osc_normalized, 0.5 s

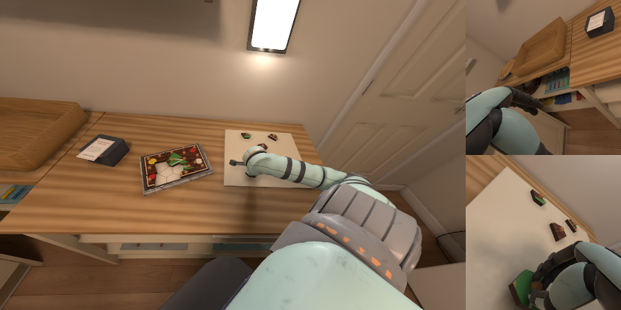R 334 -426 48, 0 0 -100, 42 -91 0, 8, tips 13 31 103, 20 52 105, 5 51 105. L 375 417 302, 0 0 -100, -100 0 0, 81, tips 13 10 103, 18 -89 104, 3 -90 105. Base. Head -42 42. Camera 123 -56 578, 46 -50 -73, -67 -74 9

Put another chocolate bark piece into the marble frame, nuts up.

[0.252, -0.022, 0.234, 0.002, 0.002, 0.285, 1.00, -0.004, 0.007, -0.001, -0.001, -0.007, -0.005, 0.000, -0.007, -0.004, 0.000, 0.000, 0.000, 0.000, 0.000, 0.000, -1.00, 0.000, 0.000, 0.000, 0.000, 0.000, 0.000, 0.000, 0.000, 0.000, 0.000, 0.000, 0.000, 0.000, 0.000]
